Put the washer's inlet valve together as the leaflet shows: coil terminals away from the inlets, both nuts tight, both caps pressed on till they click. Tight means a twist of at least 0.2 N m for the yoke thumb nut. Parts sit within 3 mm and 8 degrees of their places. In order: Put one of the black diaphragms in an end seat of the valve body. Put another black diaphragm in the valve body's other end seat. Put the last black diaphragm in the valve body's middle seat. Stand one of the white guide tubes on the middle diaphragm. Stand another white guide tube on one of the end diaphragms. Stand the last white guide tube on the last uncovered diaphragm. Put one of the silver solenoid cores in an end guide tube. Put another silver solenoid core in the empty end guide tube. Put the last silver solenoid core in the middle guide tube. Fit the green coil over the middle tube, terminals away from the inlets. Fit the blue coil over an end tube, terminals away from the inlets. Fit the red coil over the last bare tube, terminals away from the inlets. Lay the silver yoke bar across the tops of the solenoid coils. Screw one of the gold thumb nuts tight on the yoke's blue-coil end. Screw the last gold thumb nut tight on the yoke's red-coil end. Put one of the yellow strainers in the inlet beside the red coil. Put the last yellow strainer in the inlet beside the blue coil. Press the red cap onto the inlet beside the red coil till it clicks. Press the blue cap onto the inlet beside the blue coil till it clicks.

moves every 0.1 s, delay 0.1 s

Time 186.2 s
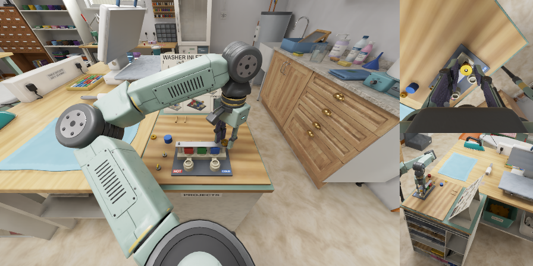C543 R518585331500600500576500435034e436550307 E500543

R500499500500441500500
R500499501501440500500e499480486
R500500501501440500500e499494495
R500501500500439499500e499501500
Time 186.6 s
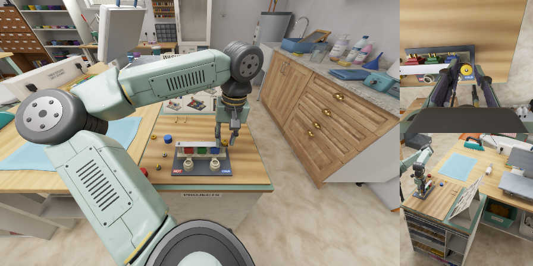C543 R518584331499600501599501516034e435541301 E500543

R500500500500439499500e499502501
R500499500500440500500e500498499
R500500500500440500500e501498499
R500500500500440500500e500502501
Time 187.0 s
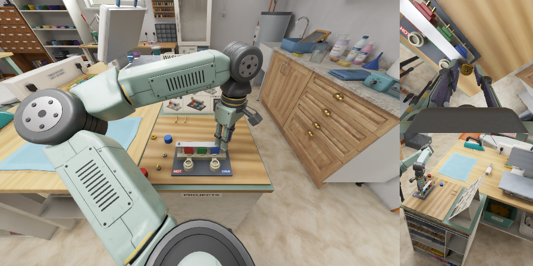C543 R518584331499600500550500587034e435541301 E500543

R500500500500440500500e499504503
R500500500500440500500e500499499
R500500500500440500500e499497497
R500500500500440500500e499501499
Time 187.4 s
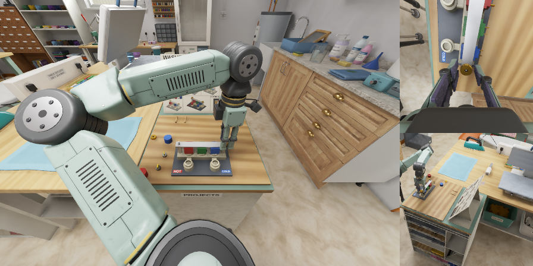C543 R518584331500600499464500593034e435541301 E500543

R500500500500440500500e499504502
R500500500500439500500e499501500
R500500499500440500500e499499499
R500500499500440500500e499500499
